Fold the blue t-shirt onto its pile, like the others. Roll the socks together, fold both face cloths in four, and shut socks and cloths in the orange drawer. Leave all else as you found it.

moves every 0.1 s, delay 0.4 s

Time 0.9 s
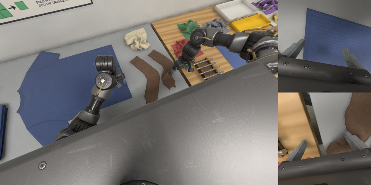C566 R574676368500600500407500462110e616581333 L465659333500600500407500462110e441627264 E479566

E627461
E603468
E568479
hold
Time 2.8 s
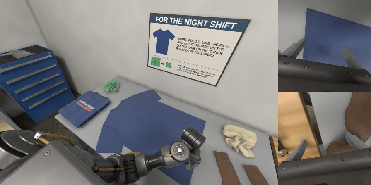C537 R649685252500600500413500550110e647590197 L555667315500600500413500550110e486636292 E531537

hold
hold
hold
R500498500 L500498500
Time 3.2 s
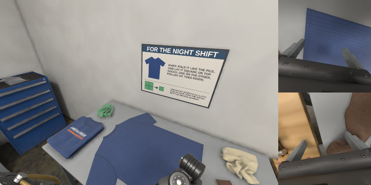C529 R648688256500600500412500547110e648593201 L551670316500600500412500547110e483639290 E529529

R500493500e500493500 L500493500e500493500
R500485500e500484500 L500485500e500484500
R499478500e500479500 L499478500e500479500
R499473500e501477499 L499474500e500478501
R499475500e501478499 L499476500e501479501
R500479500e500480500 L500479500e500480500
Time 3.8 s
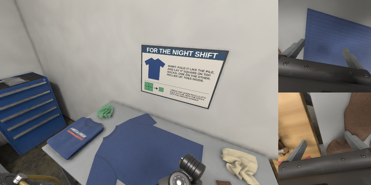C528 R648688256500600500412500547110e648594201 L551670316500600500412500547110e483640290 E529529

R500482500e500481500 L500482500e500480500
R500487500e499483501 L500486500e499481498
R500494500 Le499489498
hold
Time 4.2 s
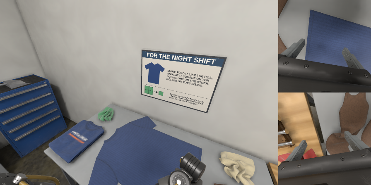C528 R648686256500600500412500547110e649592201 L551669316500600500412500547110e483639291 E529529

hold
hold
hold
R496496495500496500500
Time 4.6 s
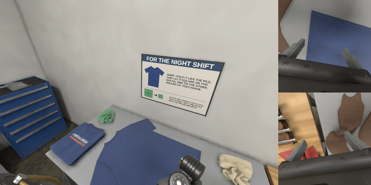C528 R648689256500600500412500547110e648593201 L551671316500600500412500547110e483639290 E529529

R491491491500491500493
R487487487500487500500
R484485484500484500489
R482485484500483500500
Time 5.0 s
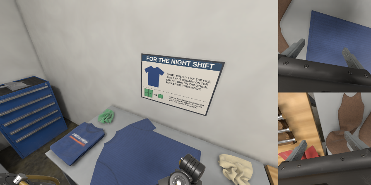C528 R648688256500600500411500547110e648593201 L551671316500600500412500547110e483639290 E529529

R482486486500483500496
R483487487500482500500
R483488488500482501496
R482489489500483501500
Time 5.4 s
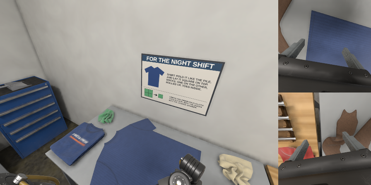C528 R642683250500600500403500526099e649590196 L551671316500600500412500547110e483639290 E529529

R482490490500483500495
R483491492499483500500
R483492494499483500496
R483494496500482500500e502495502
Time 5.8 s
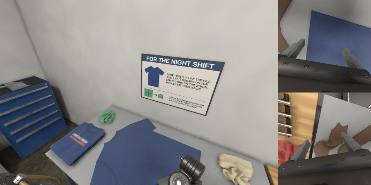C528 R634677244500600500400500499091e650586190 L551671316500600500412500547110e483639290 E529529

R484495497500483501496e503493505
R483495497500483501500e503493507
R482495497500483500495e502496509
R481496499500483500500e502498511
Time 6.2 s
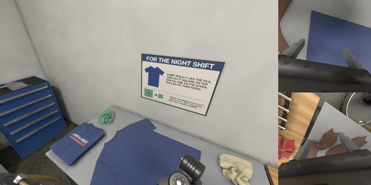C528 R627673241501600500404501473082e650585189 L551671316500600500412500547110e483639290 E529529

R481496500500482500496e502498514
R481496501500482500500e501499517
R480497502500483500496e501500519
R480498503499483500500e501501523
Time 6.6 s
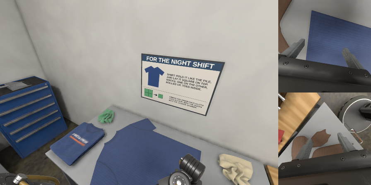C528 R620671239500600500412500452073e651582192 L551671316500600500412500547110e483639290 E529529

R480498503499483500497e501500525
R482498504500485500500e500498525
R484499505500487500500e500498524
R487500504500489500500e500498520
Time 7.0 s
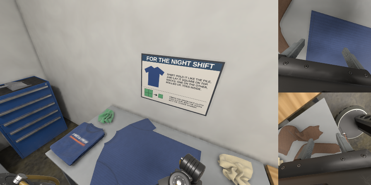C528 R611670240500600500431500428065e652581199 L551671316500600500412500547110e483639290 E529529

R491500503500492500500e499498515
R495499502
R498499500500499501497
R500500499
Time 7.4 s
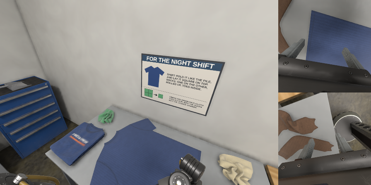C528 R603669241500600500449500414062e652581210 L551671316500600500412500547110e483639290 E529529

hold
hold
hold
hold
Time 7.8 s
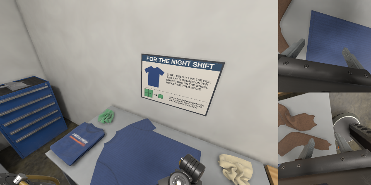C528 R602669242500600500453500412059e652581213 L551671316500600500412500547110e483639290 E529529

hold
L501499501501500500500
L504495505504501499500
L511488512510504496500
L520479520517507493500
L528469525523510490500e500492523
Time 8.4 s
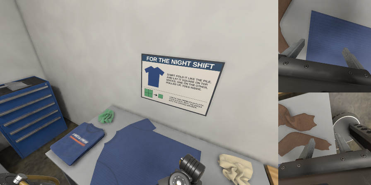C528 R602669242500600500453500412059e652581213 L551671316500600500412500547110e483639290 E529529

L536459523527513487500e499489528
L542451515530518483500e498484535
L546447502530524481500e496479540
L544450484528529481500e495474543
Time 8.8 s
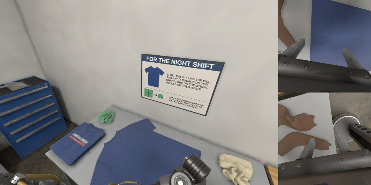C528 R602669242500600500453500412059e652581213 L558664323508598519415496553110e483637295 E529529

L535460465524534482500e492470545
L520478449519539487500e489466545
L499501440513542495500e487463543
L474524440507542504500e485460541
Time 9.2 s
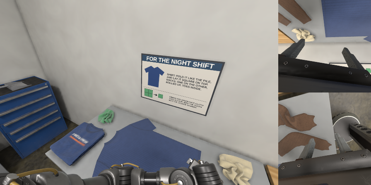C528 R602669242499600500453500412059e652581213 L576642327541575552433487573110e482630310 E529529

L447545449503539514500e482459538
L423557466500533523500e481458534
L402560485498527531500e481455531
L390553504498519535500e481454527
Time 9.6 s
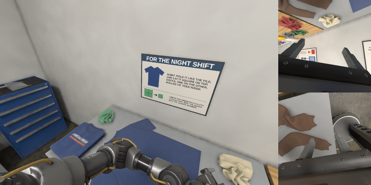C528 R602669242499600500453500412059e652581213 L581637304577555533480471594110e479614330 E529529

L386541517500511536500e484456523
L389527525501506535500e486459518
L401514527502502531500e487465514
L416505525502500527500e490472509
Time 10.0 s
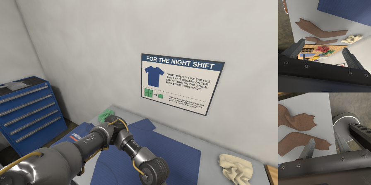C528 R602669242499600500453500412059e652581213 L546660292560580500533475591110e470596345 E529529

L437500520502499521500e494479506
L460498513502499513500e498486503
L481498506501499507500
L494499501
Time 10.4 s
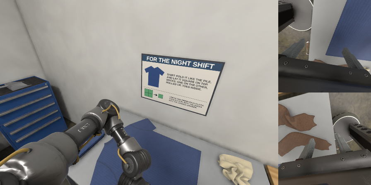C528 R602669242500600500453500412059e652581213 L505670300522598498547492588110e461580353 E529529

R500500500
hold
hold
B500500502
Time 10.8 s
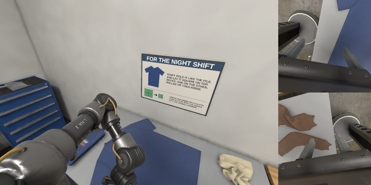C528 R602669242500600500453500412059e652581213 L486669306500600500546500589110e459573355 E529529

B500500508
B500500518
B500500527
L498501501 B500500535
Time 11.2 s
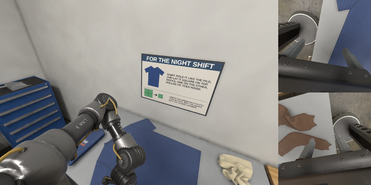C528 R602669242500600500453500412059e652581213 L486669306500600500546500589110e459573355 E529529

B500500543
R499500501 L499500500 B500500552
B500500558
B500500564
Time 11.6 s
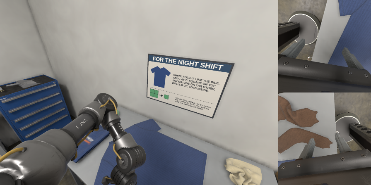C528 R602669242499600501453500412059e651581213 L486669306500600500547500589110e459573355 E529529

L499500500 B500500569
R499499501 B500500574
B500500578
B500500579
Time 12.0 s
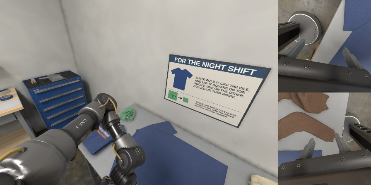C528 R602669242499600500453500412059e651581209 L485669306500600500546500589110e462573356 E529529

B500500581
B500500580
B500500580
B500500579
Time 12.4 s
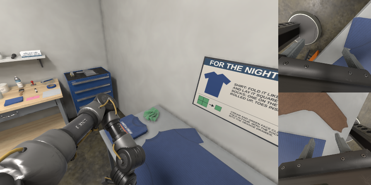C528 R601669242499600500453500412059e651581213 L485669306500600500547500589110e458573355 E529529

R500500500 B500500575
B500500571
B500500567
B500500561
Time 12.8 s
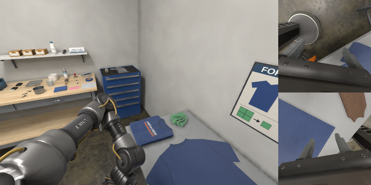C528 R601669242499600500453500412059e651581209 L485669306500600500547500589110e463573356 E529529

R500500499 B500500555
B500500547
R500500499 B500500539
B500500530
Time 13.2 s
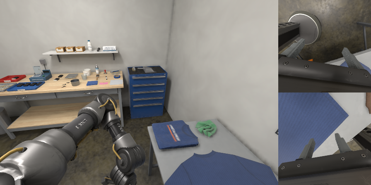C528 R602669242500600500453500412059e652581210 L485669306500600500547500589110e462573355 E529529

B500500522
R501500499 B500500513
R501500498 L502500500 B501500505
B508500500
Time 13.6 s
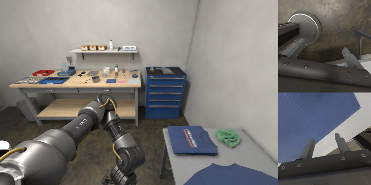C528 R602669242500600500453500412059e652581211 L486669306500600500547500589110e460573355 E529529

B519500499
L501500502 B530500500
R502501505499500500500 B541500500
B550500500
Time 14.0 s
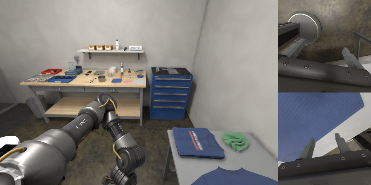C528 R602669242500600500453500412059e652581213 L486669306500600500547500589110e459573355 E529529

B557500500
B561500500
B564500500
B564500500
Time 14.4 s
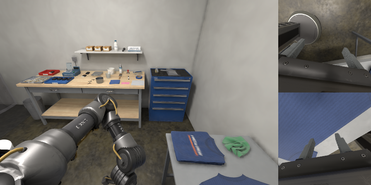C528 R602669242500600500453500412059e651581211 L486669307500600500547500589110e458573353 E529529

B562500500
B558500500
B552500500
B543500500
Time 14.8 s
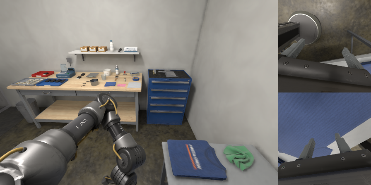C528 R602669242500600500453500412059e652581214 L486669306500600500547500589110e459573355 E529529

B533500500
B522500500
B510500500
B502500497
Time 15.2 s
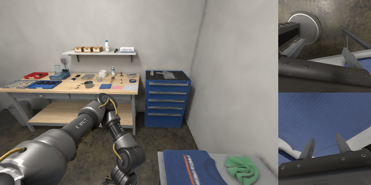C529 R602669242500600500453500412059e650581210 L485669306500600499546501589110e457573351 E529529

R498499497 B499500490
B499500480
B500500471
B500500462
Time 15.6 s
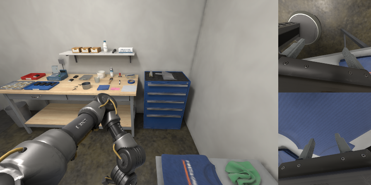C528 R601669242500600500453500412059e651581212 L485669306500600499546501589110e458573354 E529529

B500500455
R500500498 L501500499 B500500447
B500500441
B500500434
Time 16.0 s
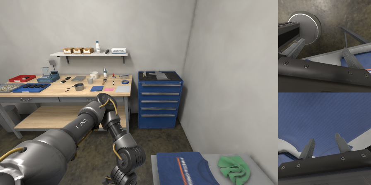C528 R602669242500600500453500412059e652581216 L486669306500600500547500589110e457573354 E529529

B500500430
B500500426
L500500500500501500500 B500500422
B500500421
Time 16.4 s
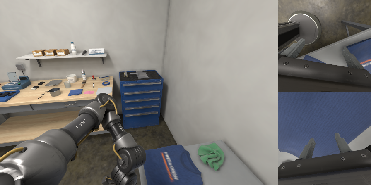C528 R602669242500600500453500412059e652581217 L486669306500600500547500589110e456573354 E529529

B500500419
R500500499 B500500418
L500500500 B500500419
B500500422
